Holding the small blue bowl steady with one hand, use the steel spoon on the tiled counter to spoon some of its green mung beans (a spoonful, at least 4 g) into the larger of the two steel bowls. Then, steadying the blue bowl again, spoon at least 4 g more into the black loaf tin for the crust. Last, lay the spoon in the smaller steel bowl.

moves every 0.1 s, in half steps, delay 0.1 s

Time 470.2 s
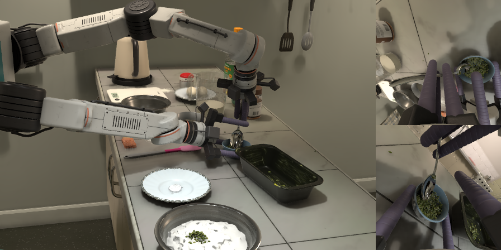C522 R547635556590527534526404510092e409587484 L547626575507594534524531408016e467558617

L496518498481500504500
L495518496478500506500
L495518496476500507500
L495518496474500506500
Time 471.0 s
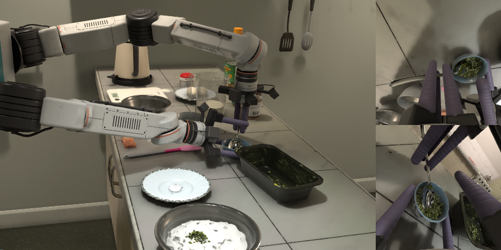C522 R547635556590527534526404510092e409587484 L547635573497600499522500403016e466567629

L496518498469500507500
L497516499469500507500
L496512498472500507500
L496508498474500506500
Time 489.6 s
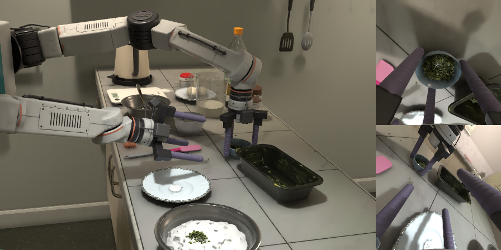C522 R513622525590528534526404510103e388571439 L542643555501600500598499480084e468566619

hold
hold
L496476500
L497454502
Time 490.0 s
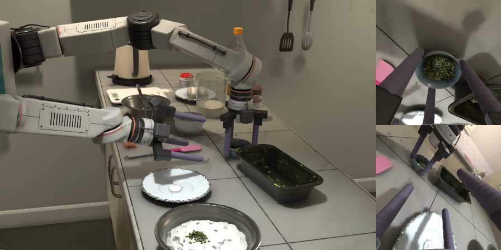C522 R513622525590528534526404510103e388571439 L542643555501600500598499480083e468566619

L498444520500504500500
L498450543501510502500
L498470567501518502500
L500490582500522500500e493514551
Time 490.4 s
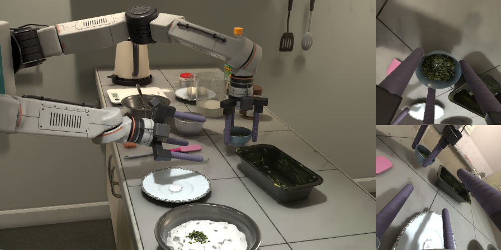C522 R512622525590528534526404510103e388571439 L543633559500600500597500476084e466561623

L501500588500524500500
L499502589500524500500
L498500587500524500500
L499500589501522502500
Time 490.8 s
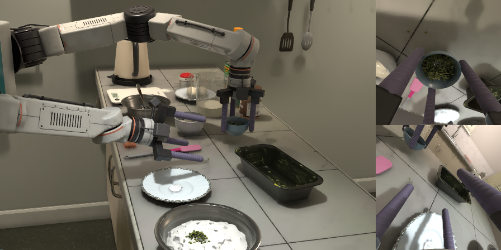C522 R513622525590528534526404510103e388571439 L543633578500600500591500459084e463564637

L499500589501522502500
L500502586500522500500e486520539
L500508579502522499500e487522533
L499516566502518499500e491518524
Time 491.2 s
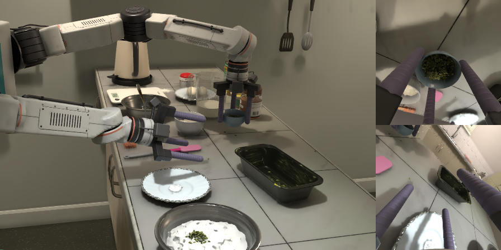C522 R512622525590528534526404510103e388571439 L544634600500600499582500442084e457568650

L497522539500510500500e497514511
L498526515500504500500e499516503
L498528504
L497524499502500499519
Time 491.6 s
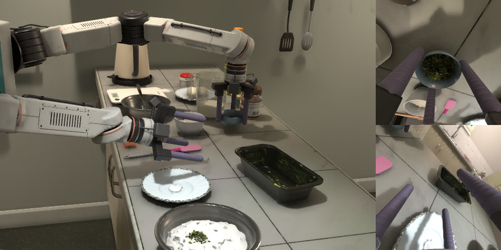C522 R512622525590528534526404510103e388571439 L544639607499600500577500437084e456570653

L496514498
hold
hold
hold
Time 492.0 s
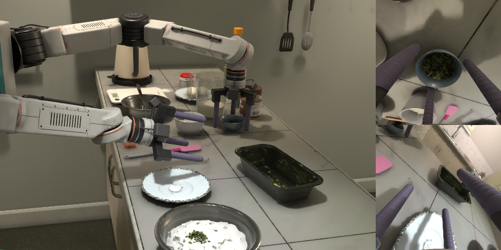C522 R513622525590528534526404510103e388571439 L544643607500600500577500437103e456571653

hold
hold
hold
hold
L497476499
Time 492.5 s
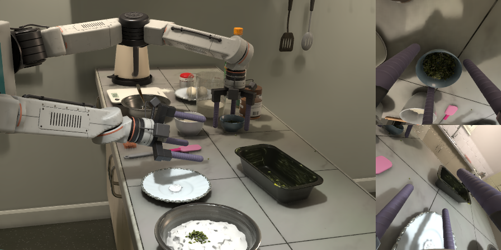C522 R513622525590528534526404510103e388571439 L544643607500600500577500437103e456571653

L497452499
L497434499
L496426500
L497422499
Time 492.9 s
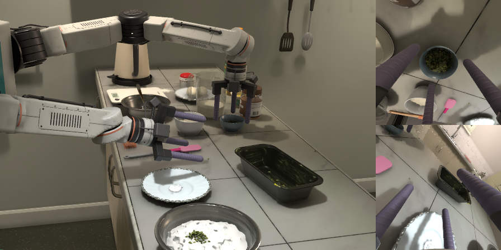C522 R512622525590528534526404510103e388571439 L544632607500600500577500437103e456567653

L497422499
L497434499
L497448499e505488485
L497470499
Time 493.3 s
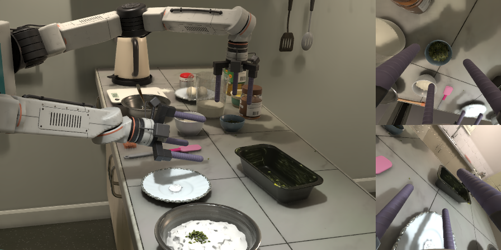C522 R512622525590528534526404510103e388571439 L544619607500600500577500437103e456563652

L496488500
hold
hold
L497498499
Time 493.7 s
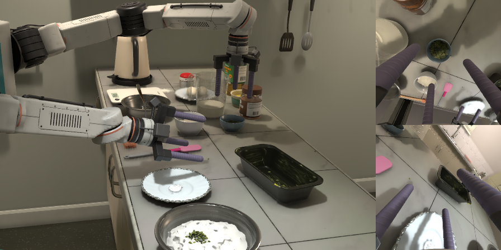C522 R513622525590528534526404510103e388571439 L544615607500600500577500437103e456562651

hold
hold
hold
hold
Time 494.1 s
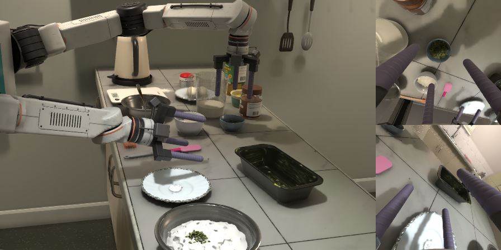C522 R513622525590528534526404510103e388571439 L544615607500600500577500437103e456562651

hold
hold
hold
hold
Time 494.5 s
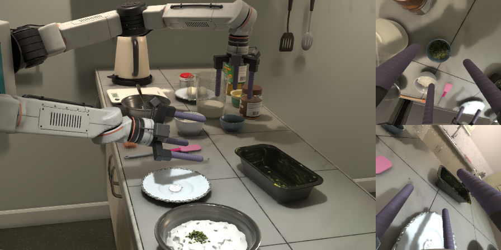C522 R513622525590528534526404510103e388571439 L544615607500600500577500437103e456562651

done
